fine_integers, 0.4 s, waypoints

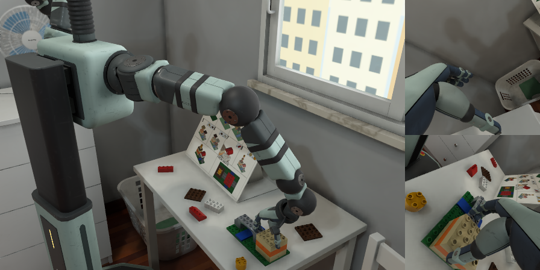R 220 -544 71, 0 1 -100, 27 96 1, 72, tips 13 -4 104, 20 81 105, 6 80 105, -8 35 49. L 276 427 467, 0 0 -100, -100 0 0, 81, tips 13 10 103, 18 -89 104, 3 -90 105, -11 -90 102. Base. Camera -512 -960 792, 67 60 -43, 67 -75 -1
22039,-54364,7103,4359,31091,100,7192,1274,-428,10445,2036,8051,10549,586,7998,10505,-820,3492,4882,27582,42713,46660,22205,-22212,-7,8060,1261,1029,10332,1774,-8902,10426,335,-8951,10525,-1055,-9012,10209,0,0,0

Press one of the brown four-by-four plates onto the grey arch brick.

21964,-54254,8938,4418,31043,106,7314,1278,-393,10458,2027,8155,10556,580,8153,10515,-818,3384,5505,27646,42601,46656,22202,-22211,7,8060,1261,1029,10332,1774,-8902,10426,335,-8951,10525,-1055,-9012,10209,8,3,-1
